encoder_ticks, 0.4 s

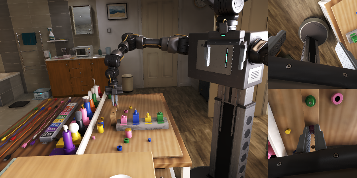R joints 103 52 -127 92 -63 7 -118, 516 -449 103, 0 0 -100, -92 38 0, 11. L joints 153 31 -118 127 -65 46 -164, 380 220 433, 0 0 -100, 23 -97 0, 110. Torso joints 763. Base. Camera 1038 647 580, -50 -81 -30, -84 54 -5
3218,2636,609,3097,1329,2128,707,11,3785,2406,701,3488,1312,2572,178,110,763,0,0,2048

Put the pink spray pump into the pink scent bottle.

3312,2640,630,3132,1241,2175,693,0,3785,2406,701,3487,1312,2572,177,110,763,0,0,2048
